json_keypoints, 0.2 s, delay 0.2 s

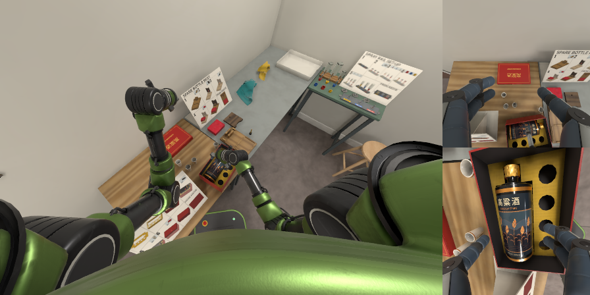R 453 -44 922, 12 15 -98, -64 -74 -19, 89, tips 0 -54 146, 12 53 146, -12 52 147. L 576 178 1297, 45 35 -82, 61 -80 0, 70, tips 0 44 145, 12 -43 146, -12 -42 147. Base. Camera 97 -9 1783, 47 -6 -88, -13 -99 0
{"right": {"points": [439.3, -62.0, 1040.1, 488.4, -3.8, 932.4, 418.1, -84.9, 912.0], "thumb": [0.0, -53.9, 145.6], "index": [11.5, 52.6, 146.3], "middle": [-11.5, 52.3, 146.5]}, "left": {"points": [521.5, 136.9, 1395.5, 603.0, 142.8, 1296.9, 548.8, 214.1, 1297.0], "thumb": [0.0, 44.0, 145.4], "index": [11.5, -43.0, 146.5], "middle": [-11.5, -42.4, 146.7]}, "base": [0.0, 0.0, 0.000]}

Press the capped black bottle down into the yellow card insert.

{"right": {"points": [448.3, -49.6, 1004.1, 487.9, -2.4, 891.1, 427.8, -72.8, 879.2], "thumb": [0.0, -43.2, 145.6], "index": [11.5, 42.4, 146.2], "middle": [-11.5, 42.8, 146.5]}, "left": {"points": [521.7, 136.8, 1395.5, 603.4, 142.4, 1296.8, 548.7, 214.3, 1296.9], "thumb": [0.0, 44.0, 145.3], "index": [11.5, -43.1, 146.4], "middle": [-11.5, -42.8, 146.8]}, "base": [0.0, -0.1, 0.000]}
